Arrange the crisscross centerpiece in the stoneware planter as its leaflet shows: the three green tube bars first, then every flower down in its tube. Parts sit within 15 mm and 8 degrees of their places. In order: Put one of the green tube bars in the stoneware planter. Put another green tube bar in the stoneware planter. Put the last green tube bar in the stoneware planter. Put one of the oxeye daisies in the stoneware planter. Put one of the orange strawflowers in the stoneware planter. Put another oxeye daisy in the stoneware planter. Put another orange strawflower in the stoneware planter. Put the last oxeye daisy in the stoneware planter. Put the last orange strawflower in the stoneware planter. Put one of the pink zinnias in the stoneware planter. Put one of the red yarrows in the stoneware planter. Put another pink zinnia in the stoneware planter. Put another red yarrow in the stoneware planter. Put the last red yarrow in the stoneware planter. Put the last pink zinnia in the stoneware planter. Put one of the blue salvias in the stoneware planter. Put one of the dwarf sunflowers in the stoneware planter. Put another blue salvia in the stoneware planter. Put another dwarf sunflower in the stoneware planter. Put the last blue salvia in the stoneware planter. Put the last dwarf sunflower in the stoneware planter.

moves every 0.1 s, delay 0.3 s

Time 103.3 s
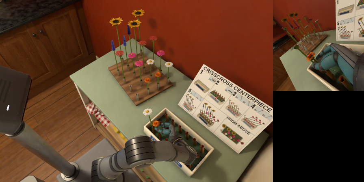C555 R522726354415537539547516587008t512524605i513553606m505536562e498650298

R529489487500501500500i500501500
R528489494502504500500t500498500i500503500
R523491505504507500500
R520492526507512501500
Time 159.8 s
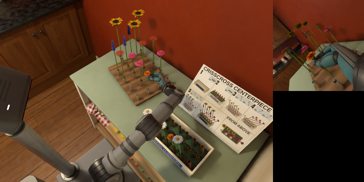C555 R512709427405514529531508595000t513533605i514547605m505537557e507672329

R532487440500512495500
R534488436500511495500
R535489434500511495500
R535489434500510496500
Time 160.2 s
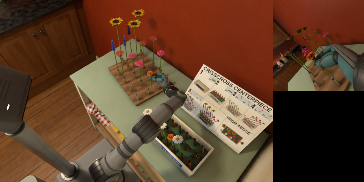C555 R516703419409517538540507591000t513533605i514547605m505537557e504663322

R536490434500510496500
R535491434500510496500t501504499
R535492433500510496500
R534493433500510496500
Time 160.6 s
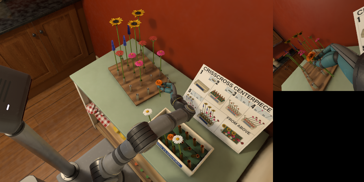C555 R527700399416521550552505586000t513533605i514547605m505537557e500654310

R532494432500511496500
R531496432500512496500
R529498431500513495500
R525501430500514495500
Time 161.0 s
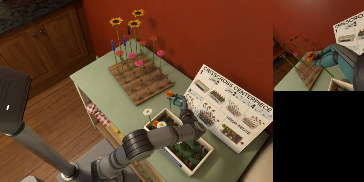C555 R538697379423525559561502579000t513533605i514547605m505537557e497650302

R521505429500515494500
R514511430500517494500
R508517431500519493500
R501523434499521492500
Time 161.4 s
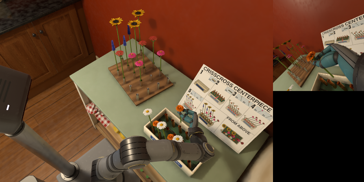C555 R547696360432528568571499571000t513533605i514547605m505537557e494647296

R497527438499521492500
R496528449499518493500
R497525462500513495500
R499518478
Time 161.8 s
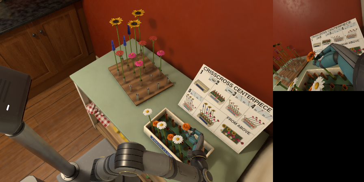C555 R552701336451533581584493554000t513533605i514547605m505537557e490646291

R500509490500503499500
hold
hold
R501500500499500500500
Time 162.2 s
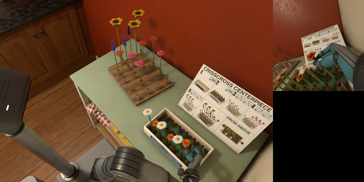C555 R552709322468535588591487538000t513533605i514547605m505537557e489645287

hold
hold
R501502500498499502500
R502505500496499504500
R503508499496499504500t502504499
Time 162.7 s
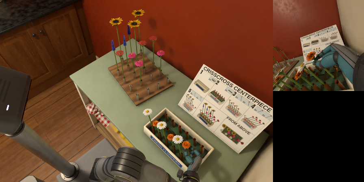C555 R552710321469536588592487538000t513533605i514547605m505537557e489646287

R504511499496499504500
R504513498
R504514497
R504515496
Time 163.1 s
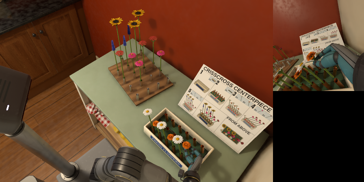C555 R552711321467538587592491539000t513533605i514547605m505537557e490646287

R504516496
R505518495t498504499
R506519495
R506520494
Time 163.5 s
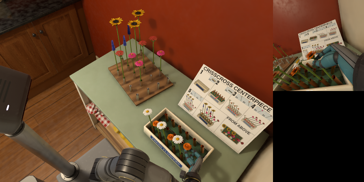C555 R553715320466539586591493540000t515533605i514546605m505537557e493647286

R506519495i500498499
R504514496
hold
hold
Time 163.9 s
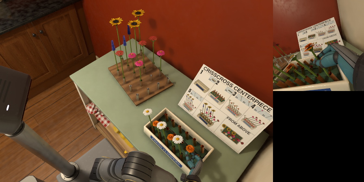C555 R555721318466539586591493540000t513535604i514545605m505537557e498650285

hold
hold
R500500501
hold
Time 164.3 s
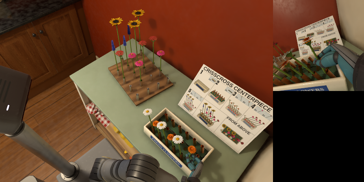C555 R556725317466539586592493540000t513535604i514545604m505537557e500652284

R500501502
hold
hold
R500500501
hold
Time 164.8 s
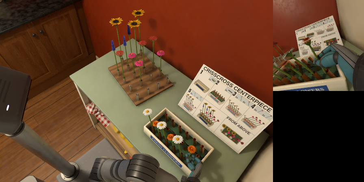C555 R556725317466539586592493540000t513535604i514545604m505537557e500652284

hold
R498493502
R496485504
R495478506
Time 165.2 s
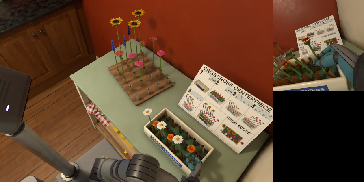C555 R556725317466539586592493540000t513535604i514545604m505537557e500652284

R494474508
R494473508
R493473508
R493473508
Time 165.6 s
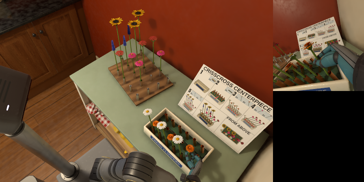C555 R554721319466539586592493540000t513535604i514545604m505537557e498650285

R493473508
R494474508
R495476507
R496483505
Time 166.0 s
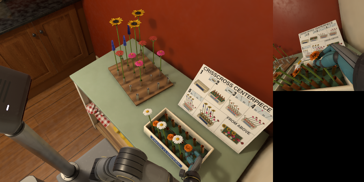C555 R552712321466539586592493540000t513535604i514545604m505537557e491646287

hold
hold
hold
hold
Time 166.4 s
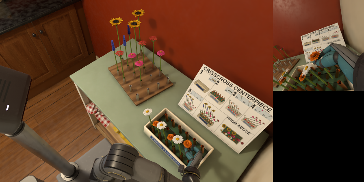C555 R550705323466539585592493540000t513535604i514545604m505537557e485643289

hold
R501500500
hold
R501500499
hold
hold
R501500500
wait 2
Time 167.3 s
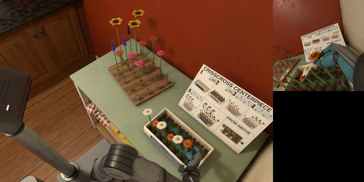C555 R550705323466539586592493540000t513535604i514545604m505537557e484643289

R503503501
R505507501
R507511501
R508513501
R508512500
R508512500
R507511499
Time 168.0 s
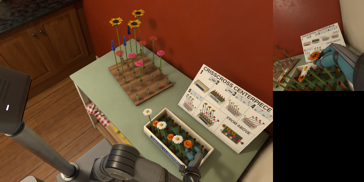C555 R552707323466539585592493540000t513535604i514545604m505537557e486644289

R505510499
R504509499
R503509498
R502509498
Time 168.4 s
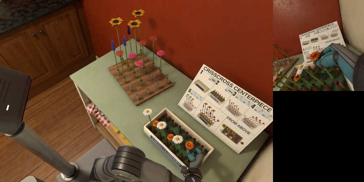C555 R554711323466539585591493540000t513535604i514545604m505537557e490646288

R502508498
R502506499
hold
hold
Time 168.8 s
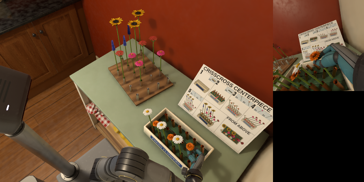C555 R555714322466539586591493540000t513535604i514545604m505537557e492647287

R500500500
hold
hold
hold
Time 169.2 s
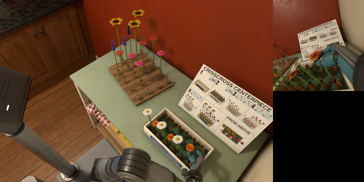C555 R555715322466539586592493540000t513535604i514545604m505537557e494648287

R501502500
R501505499
R501507499
R501508499
R502507499
R502507499
hold
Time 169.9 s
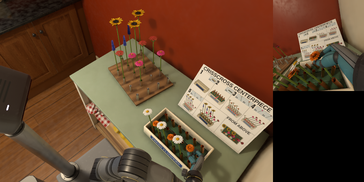C555 R555716322466539586592493540000t513535604i514545604m505537557e494648287

hold
hold
R500500500
hold
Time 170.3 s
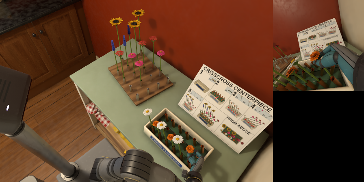C555 R556718321466539586592493540000t513535604i514545604m505537557e496649286

hold
R499493502
R498487503
R496480505
R495477506
R495476506
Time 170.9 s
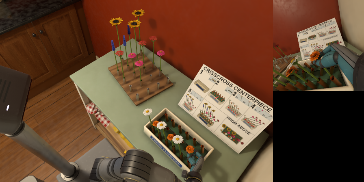C555 R556718321466539586592493540000t513535604i514545604m505537557e496649286

R496478505
R497484504
hold
hold
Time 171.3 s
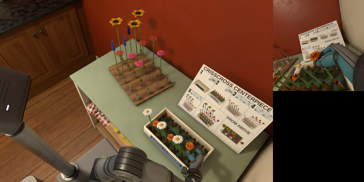C555 R554711323466539585592493540000t513535604i514545604m505537557e491646288

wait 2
R501502497
R501505495
R501508492
R500509491
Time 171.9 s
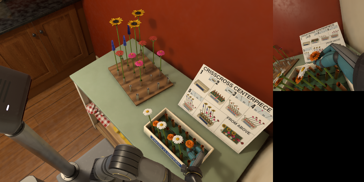C555 R553708324466539585592493540000t513535604i514545604m505537557e488645289

R500509492
R500508493
R501508495
R502508497
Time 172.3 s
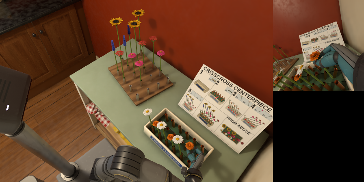C555 R553710322466539586592493540000t513535604i514545604m505537557e489645288

R502508498
R503508498
R502508498
R502507498
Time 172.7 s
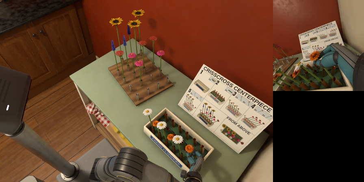C555 R553712320466539586592493540000t513535604i514545604m505537557e491646287

R502505499
hold
hold
hold
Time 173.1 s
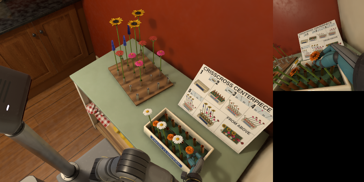C555 R554715319466539586592493540000t513535604i514545604m505537557e493648286

R500500501
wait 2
R500501501500498501500
R500503502500496501500
R500505503499494501500
R500505503499494501500
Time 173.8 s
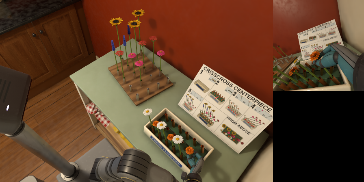C555 R554716319466539586592493540000t513535604i514545604m505537557e494648286

R500505503499494500500
R499505503500494501500
R499505503500494500500
R499506503500494501500
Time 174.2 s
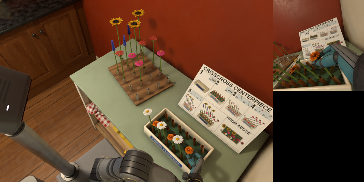C555 R554717319461539584590494544000t513535604i514545604m505537557e496649286

R499506503500494501500
R500506503500493501500
R500505503500493501500
R500505503500493501500
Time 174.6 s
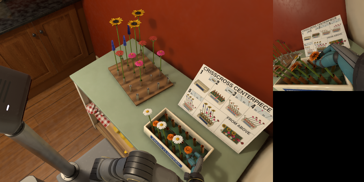C555 R553719320456539581586495550000t513535604i514545604m505537557e498651286

R499506503500494501500
R500507503500495500500
R501510501500496500500
R503513499
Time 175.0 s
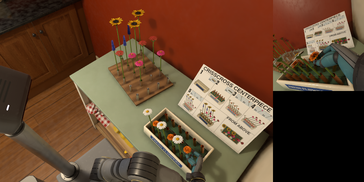C555 R553720321449538577583496556000t513535604i514545604m505537557e501653286

R504515497
R504516496
R503511497
R502507498t500502499
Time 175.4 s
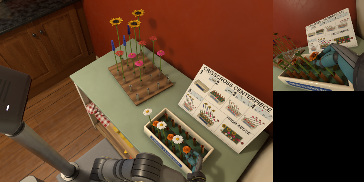C555 R553723321445538575580496560000t513535604i514545604m505537557e504655285

hold
hold
hold
Rt500501501i500500501m500500505
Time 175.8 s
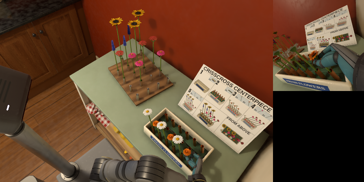C555 R554727320445538574579496561000t513535604i514545604m505537557e507658285

Rt500502501i500498501
Rt500502500
R500499500t500504499i500497499
Rt500506498i501494498m500500499
Rm500500498
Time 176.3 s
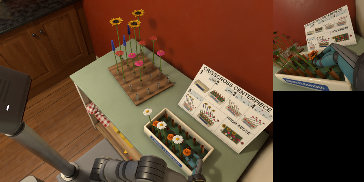C555 R554728320445538575580496560000t513535605i514546606m505536561e507658284

R500499500m500500497
hold
Rm500500498
Rm500500498
hold
Rt500503499i500497499m499500500
Rt500497500i500503500m500500502
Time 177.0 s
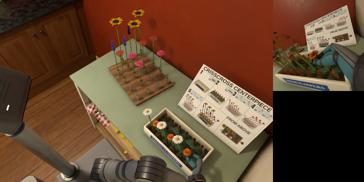C555 R554727320445538575580496560000t513536605i514545606m505537559e507658284

Rt500491500i499508500m500500504
Rt500490500i499508500m500500504
Rm500500502
Rm500500501
hold
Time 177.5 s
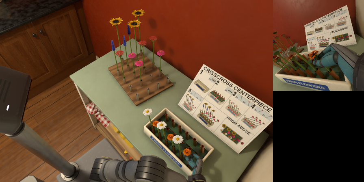C555 R554727320445538575580496560000t513534605i514546606m505537559e507658284

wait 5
R504498496
R508495490
R513492483
R516490479499500500500
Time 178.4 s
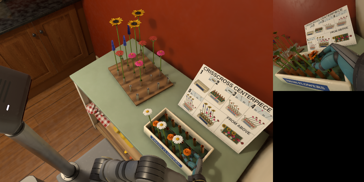C555 R554727320445538575580496560007t512525605i513553606m505537562e507658284

R518488476
R519487475t500501500i500499500
R517485481500499501500t500497500i500503500
R512482491501498501500
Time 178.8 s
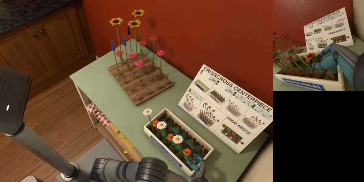C555 R557725316445538574580496560007t512525605i513553606m505537562e508659283

R507473508501497502500
R502462522502495503500
R499453534502493504500
R497448542503492505500
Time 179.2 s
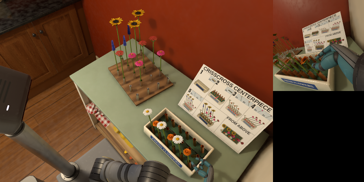C555 R562722309445538574579497561008t512524605i513554606m505537562e509661281

R494447547503492505500
R492449551503492505500
R488455556503492505500
R484463560502493505500
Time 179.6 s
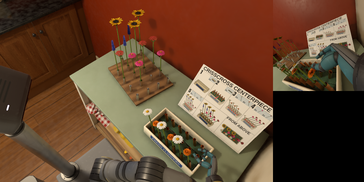C555 R563710316439535571576498565011t512522605i513556606m505537562e506658284

R480473564502494505500
R476481566502495504500
R474490567502496504500
R472496568502497503500
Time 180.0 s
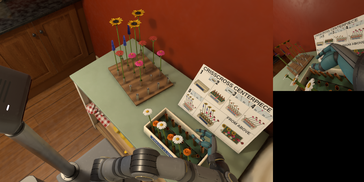C555 R559693334431529566569501572011t512522605i513556606m505537562e502653290

R471501567501498503500
R470505567501498503500
R470509566
R469512565501499502500
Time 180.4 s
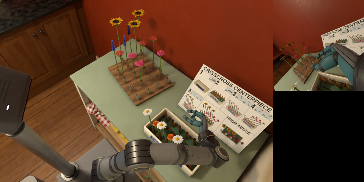C555 R551688355426525562565502576011t512522605i513556606m505537562e497650296

R469515564501499502500
R468516564
R468517563501499502500
R468518563
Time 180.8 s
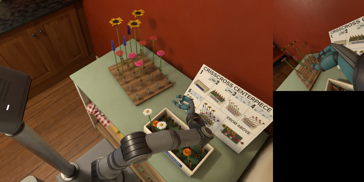C555 R541690376424522561563503578011t512522605i513556606m505537562e495648301

R468518563501500502500
R468519563
R468518563501500502500
R468518563
